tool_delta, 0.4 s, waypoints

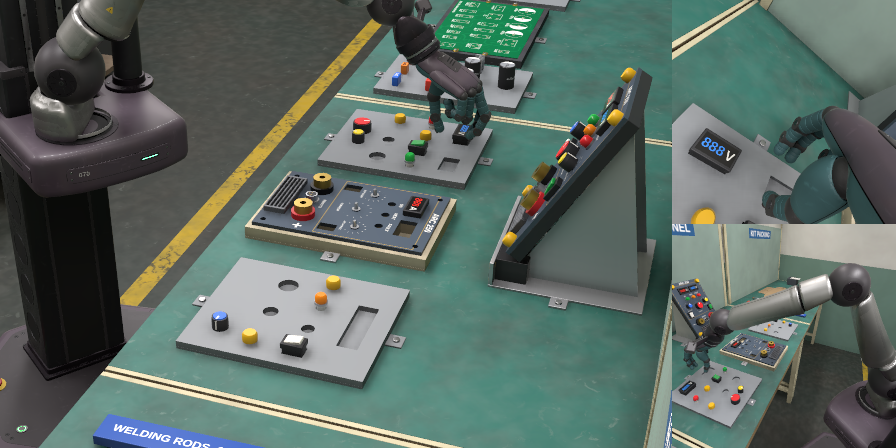R 200 806 1667, 0 100 0, 95 0 -33, 38, tips 15 21 124, 23 73 125, 6 73 126, -10 40 66, -22 39 59. Base. Camera 870, 0 51 86, 100 0 0

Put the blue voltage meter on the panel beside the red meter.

R563501506500500500501t500500500i500500500m500500500r500500500l500500500
